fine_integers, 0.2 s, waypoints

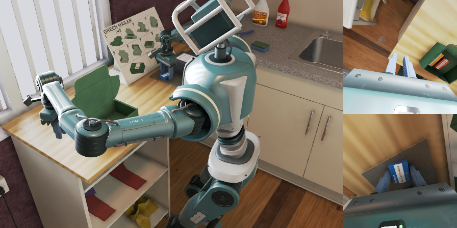R 416 -413 925, 0 0 -100, 89 -46 0, 53. L 494 323 1060, 0 0 -100, 13 -99 0, 18. Base. Camera -248 1047 1832, 33 -74 -59, -92 -40 -1
41589,-41268,92529,-26858,-16272,52,5315,49433,32320,106019,31332,1972,30,1845,0,0,0

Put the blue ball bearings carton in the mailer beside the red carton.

41588,-41267,92530,-26859,-16272,51,5015,49433,32320,106018,31333,1972,29,1845,10,2,0
